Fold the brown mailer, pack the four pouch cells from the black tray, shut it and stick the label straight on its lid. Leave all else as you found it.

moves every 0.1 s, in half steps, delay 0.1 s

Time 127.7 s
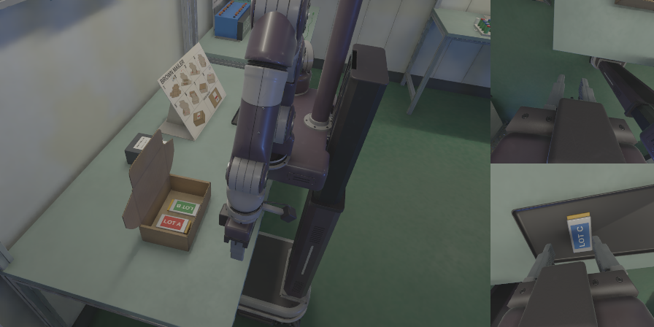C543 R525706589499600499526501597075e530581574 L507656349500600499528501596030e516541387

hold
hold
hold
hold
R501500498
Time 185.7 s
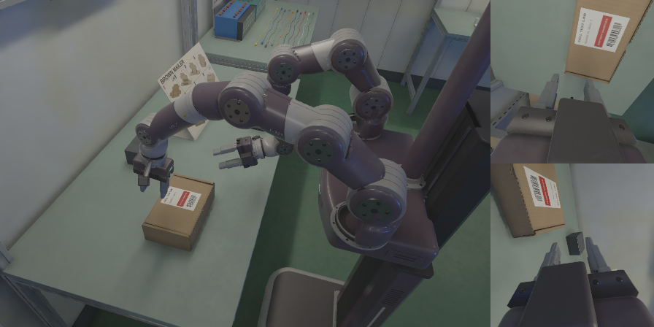C543 R486683453406533496467406508050e533596456 L445676406488599503596512476050e506581383

done
